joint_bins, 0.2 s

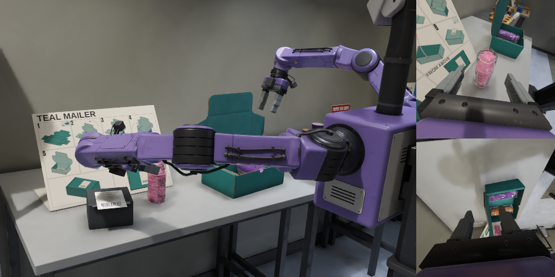R joints 133 15 22 54 25 -98 -55, 630 -195 1051, 0 37 -93, -100 -1 0, 56. L joints 106 68 55 62 143 94 -129, 569 408 936, 24 -86 -44, -96 -27 0, 92. Torso joints 669. Base. Camera -429 1008 1347, 73 -63 -26, -64 -77 5

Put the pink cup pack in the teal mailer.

128 128 128 128 128 128 128 152 125 127 129 136 134 115 133 248 128 128 128 128
